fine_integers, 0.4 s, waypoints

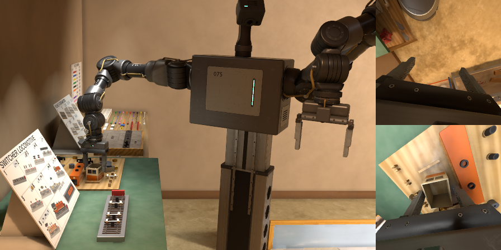R 222 -577 57, -1 1 -100, 30 -95 -1, 70. L 440 366 349, 0 0 -100, 0 100 0, 110. Base. Camera 1477 489 605, -88 -44 -21, -45 89 4
22240,-57655,5740,-30994,-4751,78,7037,43971,36624,34901,8,-31412,-3,11000,0,0,0

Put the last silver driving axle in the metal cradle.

22242,-57593,9935,-30988,-4765,56,7021,43956,36663,34897,7,-31415,1,11000,-1,0,4
